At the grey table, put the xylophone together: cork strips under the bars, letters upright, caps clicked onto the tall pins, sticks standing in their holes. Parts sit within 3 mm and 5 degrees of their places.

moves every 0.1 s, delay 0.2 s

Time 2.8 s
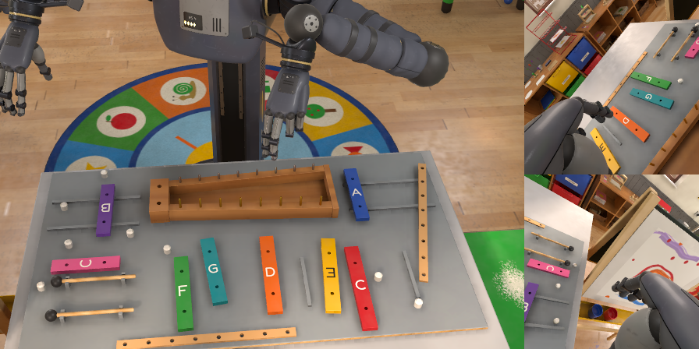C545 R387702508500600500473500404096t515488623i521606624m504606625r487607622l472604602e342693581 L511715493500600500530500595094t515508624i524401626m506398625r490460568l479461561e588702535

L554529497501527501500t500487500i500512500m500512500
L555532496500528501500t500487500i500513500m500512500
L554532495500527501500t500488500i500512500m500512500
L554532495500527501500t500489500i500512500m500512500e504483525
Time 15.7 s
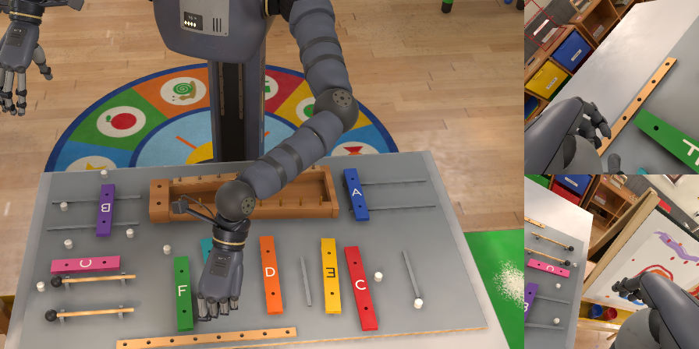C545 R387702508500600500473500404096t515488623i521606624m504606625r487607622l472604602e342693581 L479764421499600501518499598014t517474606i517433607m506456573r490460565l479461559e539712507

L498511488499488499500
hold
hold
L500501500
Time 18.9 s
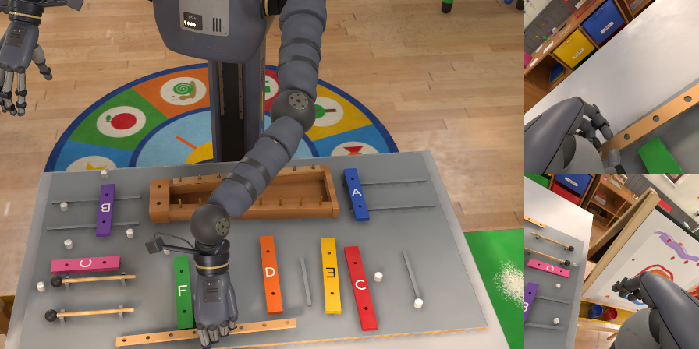C545 R387702508500600500473500404096t515488623i521606624m504606625r487607622l472604602e342693581 L478770414500600499491501600005t518468607i518440608m506456569r490460561l479460555e520713506

L513491546500501502500
L515491555501501502500
L517489563501502502500m500499498r499499498l500499498e553496515
L518489566e551493518
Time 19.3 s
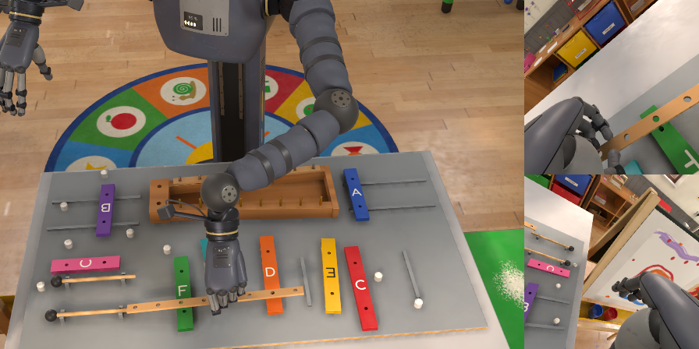C545 R387702508500600500473500404096t515488623i521606624m504606625r487607622l472604602e342693581 L482764430499600498491502600005t518468607i518440608m506456565r490459558l479460553e542713508

L518489567501502501500e544494519
L517490567501502502500m500499499r500499499e541494521
L517490566
L517491564502501501500
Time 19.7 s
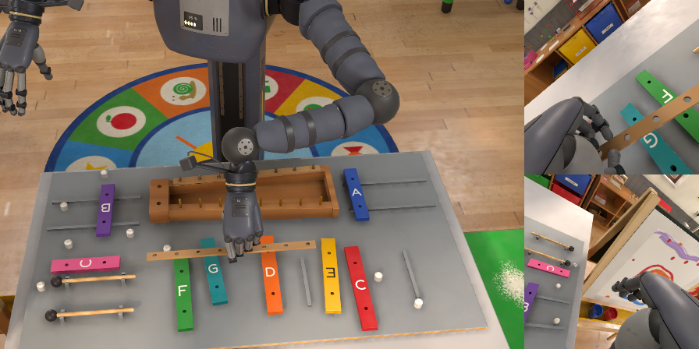C545 R387702508500600500473500404096t515488623i521606624m504606625r487607622l472604602e342693581 L489759457497600498494502600006t518468607i518440608m506455563r490458556l478459551e563712516

L515494557502502501500
L511501542
L506505526501501501500
L502505512
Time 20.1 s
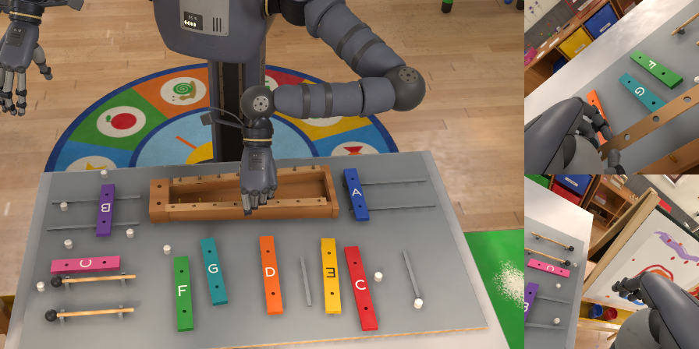C545 R387702508500600500473500404096t515488623i521606624m504606625r487607622l472604602e342693581 L495755483494600499496501600006t518468607i518440608m506455563r490458556l478459551e577710525

hold
hold
hold
L500502498506500500500
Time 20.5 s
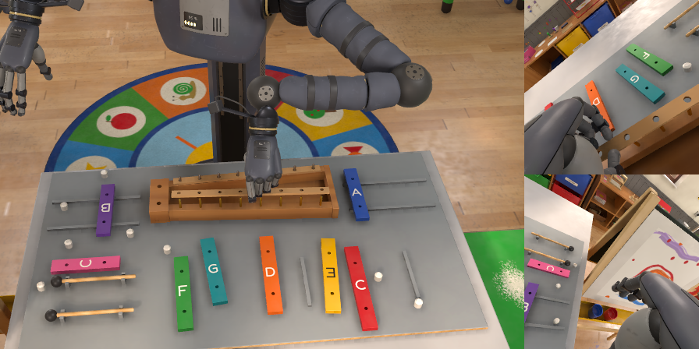C545 R387702508500600500473500404096t515488623i521606624m504606625r487607622l472604602e342693581 L497756490493600499497500600006t518468607i518440608m506455563r490458556l478459551e580710528

L500504497510500501500
L500507498508500501500
L500511500e501499500
L500518501e500500500
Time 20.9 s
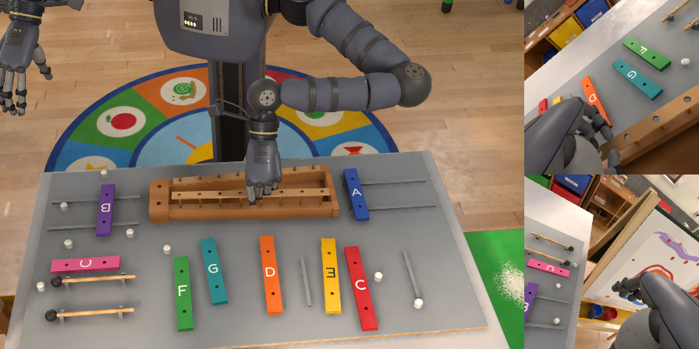C545 R387702508500600500473500404096t515488623i521606624m504606625r487607622l472604602e342693581 L497757490493599508497492600006t518468607i518440608m506455563r490458556l478459551e579710527

L500522500e500504501
L500519500
L500513500
L500506500
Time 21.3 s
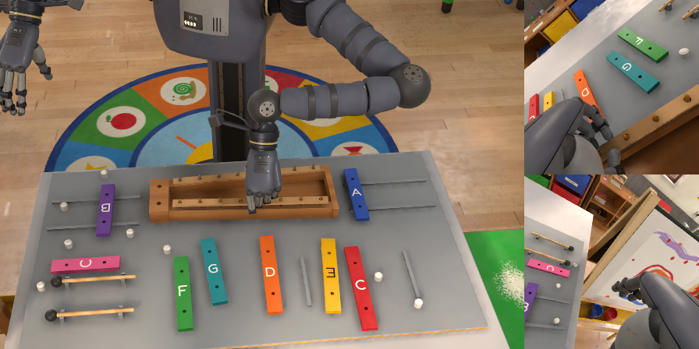C545 R387702508500600500473500404096t515488623i521606624m504606625r487607622l472604602e342693581 L497764490493599510497490599006t518468607i518440608m506455563r490458556l478459551e579711527

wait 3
Lt500496498i501504498
Lt500500501i500501500
Lt500502500i500498500
Lt500503500i500497500
Lt500505501i499495500
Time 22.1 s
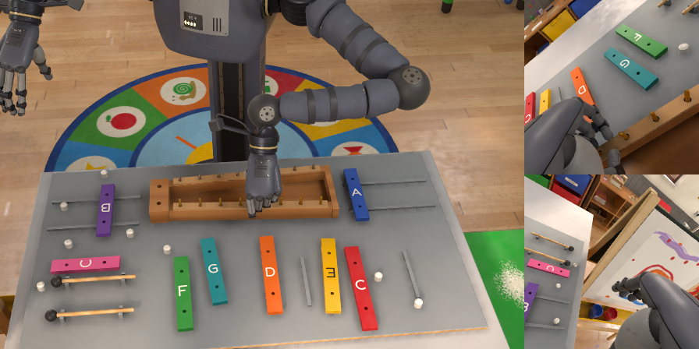C545 R387702508500600500473500404096t515488623i521606624m504606625r487607622l472604602e342693581 L497766490492599509497490599006t518468607i518440608m506455563r490458556l478459551e579712528

Lt500506501i499493500m500501503r500501502l500501501
Lt499504500m500502507r500501504l500501503
Lt499502499m500502507l501503504
Lm500501507r500501506l501501505
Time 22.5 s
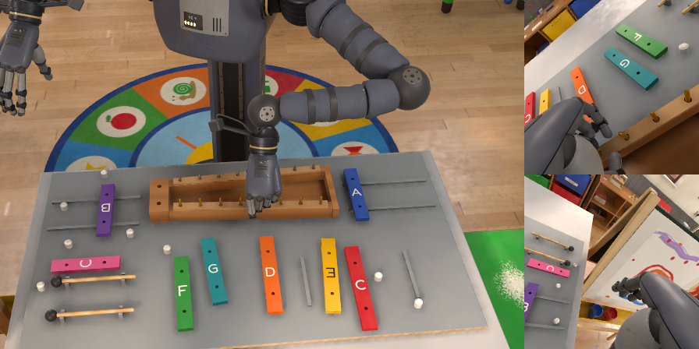C545 R387702508500600500473500404096t515488623i521606624m504606625r487607622l472604602e342693581 L497766490492599509497490599013t518473608i517435608m506455563r490458556l478459551e579712528

Lm500500506r500501505
L501497500r500501505l500500503
L500487500m500499504r500500502
L500476500m500500501r500500502l500500502
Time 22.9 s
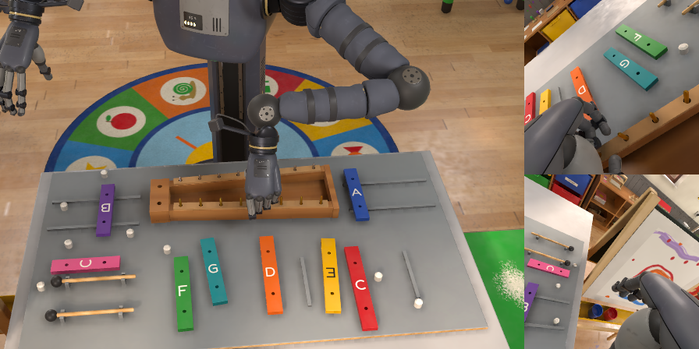C545 R387702508500600500473500404096t515488623i521606624m504606625r487607622l472604602e342693581 L497766490493599509497490599016t517475607i517431608m506457572r490460563l479461556e579712528

L500467500
L500467500
L500474500
L500485500
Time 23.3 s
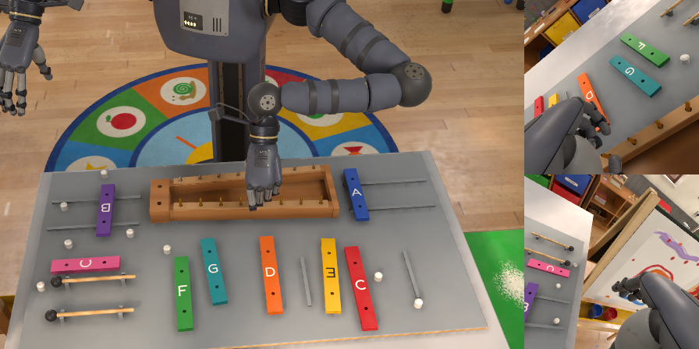C545 R387702508500600500473500404096t515488623i521606624m504606625r487607622l472604602e342693581 L497759490492599509497490599016t517475607i517431608m506456575r490460565l478461558e580709527

hold
hold
hold
L500501500t500500501i500499502
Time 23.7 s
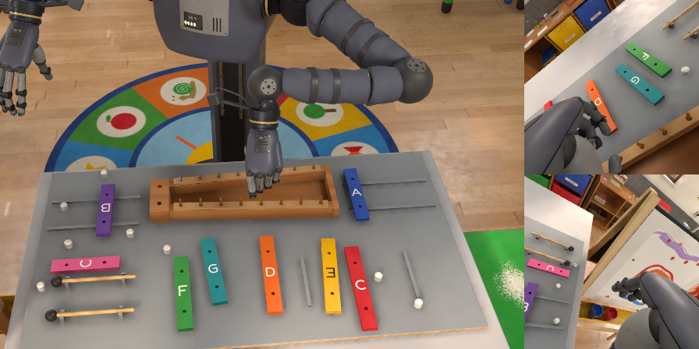C545 R387702508500600500473500404096t515488623i521606624m504606625r487607622l472604602e342693581 L497749490492599509497490599016t517475607i517431608m506457575r490460566l478461559e579706526

Lt501506508i500492510m499499511
Lt501519516i501478516m498485534
Lt500530516i504469514m499463547
Lt500529509i506473506m501442538
Lt498520501i506486500m502455518
Lt498509498i504495498m501473502
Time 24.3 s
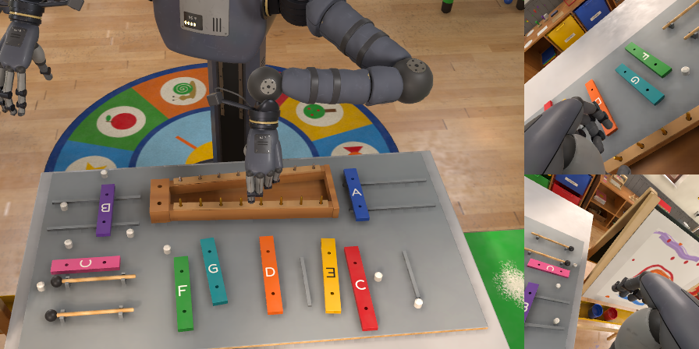C545 R387702508500600500473500404096t515488623i521606624m504606625r487607622l472604602e342693581 L497749490492599509497490599049t518492622i518409625m505445607r490460566l478461559e579706526

Lt498504499m500488500
Li500499500m500493500
Li500499500
hold
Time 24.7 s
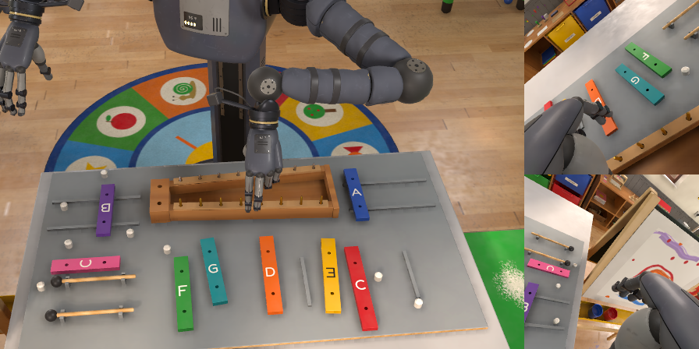C545 R387702508500600500473500404096t515488623i521606624m504606625r487607622l472604602e342693581 L497749490492599509497490599096t516511623i524395624m506398625r490460566l478461559e579706526

L501500499500499500500t500491502i500508502m500504500
L508497493499494500500t500484501i500515501m500512500
L517494484499486499500t500485501i500514501m500512500
L529499472499475499500t500489500i500510500m500512500
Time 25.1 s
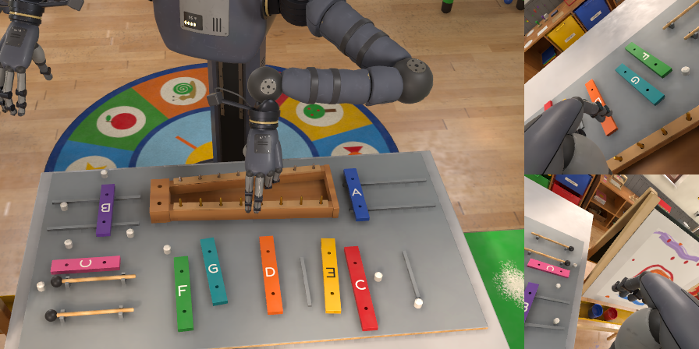C545 R387702508500600500473500404096t515488623i521606624m504606625r487607622l472604602e342693581 L497749490492599509496490599096t515511623i524396625m506395625r490460566l478461559e579706526

L539507463499467498500t500489500i500511500m500512500e501498500
L545513458499462497500t499487500i500511500m500512500e499499498
L547513456498461497500t500487500i500510500m500512500
L546514456499460497500t500490500i500511500m500512500
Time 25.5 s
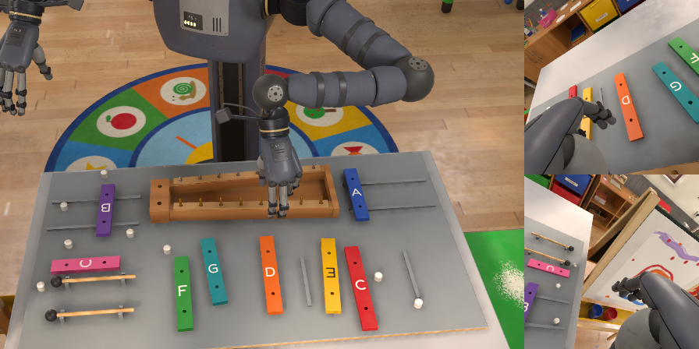C545 R387702508500600500473500404096t515488623i521606624m504606625r487607622l472604602e342693581 L508748479491599505464492593068t515494625i524412626m506410625r490460566l478461559e580706527

L546514456499460496500t500501500i500501500m500501500
L546514456500461496500t500496499i500504499m500503499r500500499l501500499
L545514456500461497500t500497500i500503500m500504500r500500501l501500501e474503482
L541513460500465497500t500496500i500505500m500505500r500500501e471501481
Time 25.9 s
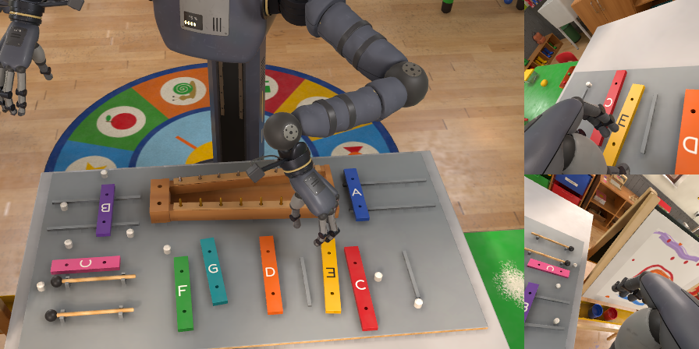C545 R387702508500600500473500404096t515488623i521606624m504606625r487607622l472604602e341693581 L526753463493600501423495563042t515481625i524424626m506423625r490460566l478461559e576708523

L536512464500469497500t500498500m500504500r500500501l500500501e467500480
L529513471500474498500t500495499i500503499r500500499
L521515479500481498500t500501500i500501500m501500500r500500499
L512513487500489499500t500501500i500499500m500501500
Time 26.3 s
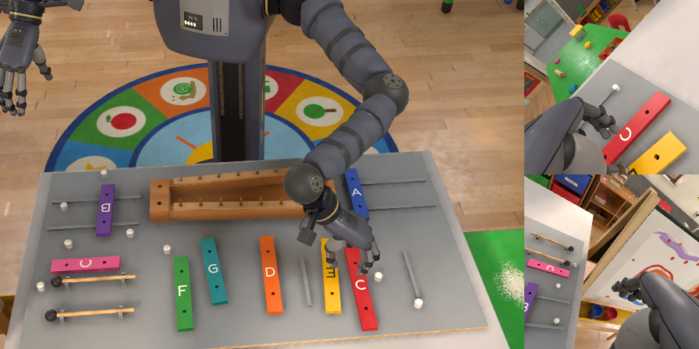C545 R387702508500600500473500404096t515488623i521606624m504606625r487607622l472604602e342693581 L547759443498600499400499509037t515479624i524428626m506427625r490460567l479461560e564709515

Lt500502500i500499500
hold
hold
L500501500
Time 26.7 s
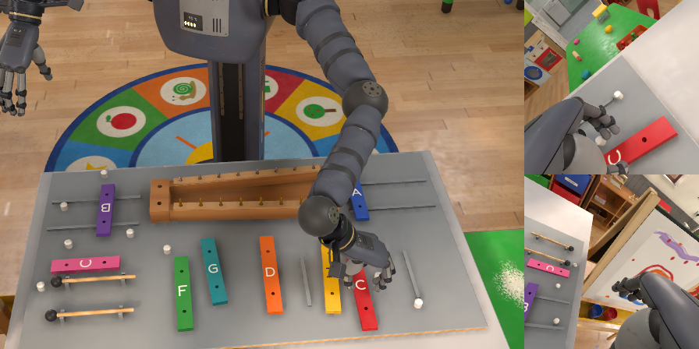C545 R387702508500600500473500404096t515488623i521606624m504606625r487607622l472604602e342693581 L553763437500600500400500490035t515479624i524428625m506428625r490460566l479461560e555710511

L500507500
L500517500
L499521501
L500517501
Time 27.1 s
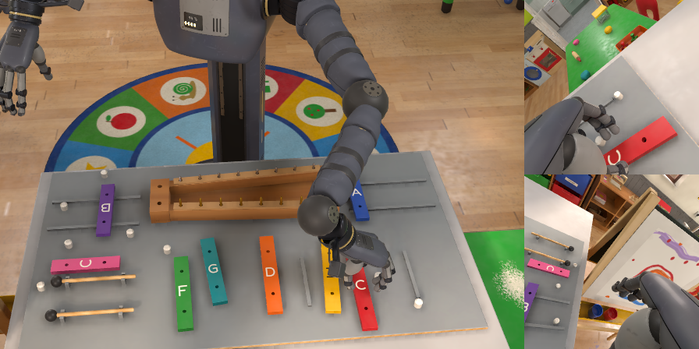C545 R387702508500600500473500404096t515488623i521606624m504606625r487607622l472604602e342693581 L553763437500600500400500491035t515479624i524429625m506428625r490460566l479461560e555710511

L500510500
hold
hold
hold
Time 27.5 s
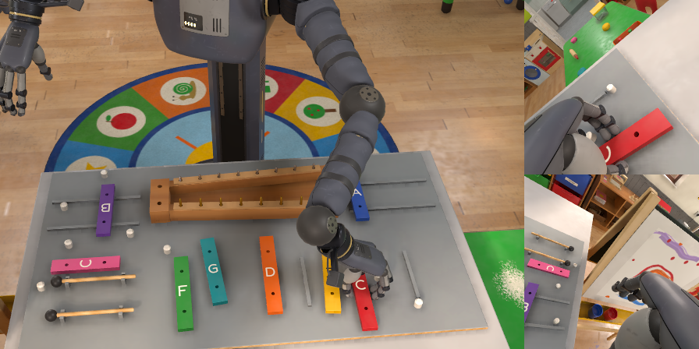C545 R387702508500600500473500404096t515488623i521606624m504606625r487607622l472604602e342693581 L553770438500600500400500491035t515479624i524429625m506428625r490460566l479461560e553713512

Lt500496500i500504500m500505500
hold
Li500504500
Lt500497500i500504500m500505500
Lt500502500i500504500m501500500
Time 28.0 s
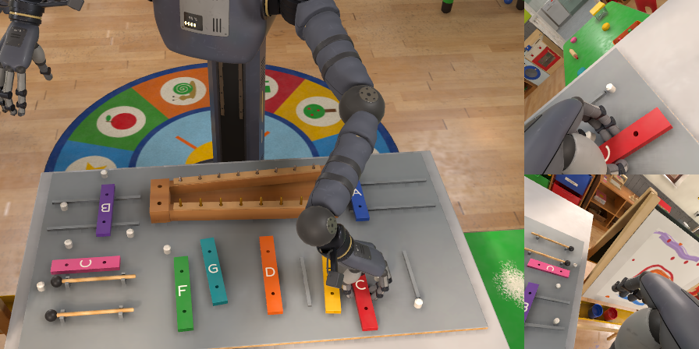C545 R387702508500600500473500404096t515488623i521606624m504606625r487607622l472604602e342693581 L553770438500600500400500491030t515476624i524431625m506431625r490460566l479461560e553713512

Lt500501500i500499500
Lt500492498i500502499m500503498r500500499l500500499
Lt501482496i499505498m499508497r500500497l500500497
Lt502478494i499510497m499510496l501500497
Lt502481495m499510497r500500497
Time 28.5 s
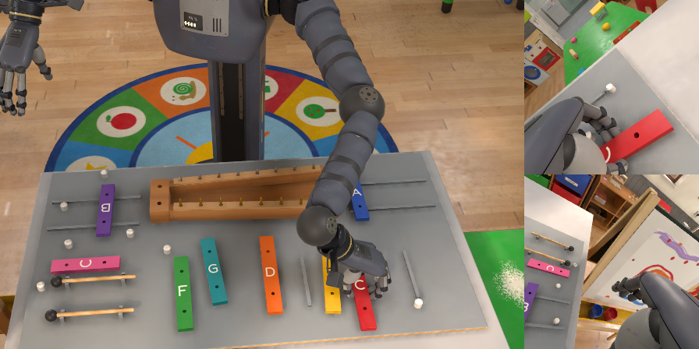C545 R387702508500600500473500404096t515488623i521606624m504606625r487607622l472604602e342693581 L553770438500600500400500491027t515475624i524433625m507433625r490460565l479461559e553713512

L500495501500501500500i499511498m499511497r500500497l501499498
L499485504500504500500l501500498
L498479509500512500500i498510497m500510496r500500497l500500498
L495481518500523500500t501480494r500500497l500500498
